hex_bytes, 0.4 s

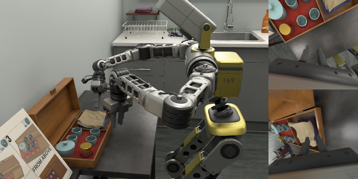R -206 599 1246, -7 85 -52, 11 53 84, 26. L -84 539 958, -12 98 13, 74 0 67, 26. Base. Camera 1452, -1 38 92, 100 3 0

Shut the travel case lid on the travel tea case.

7FF8C15C380080C803DBA800800800800800800C44800800800
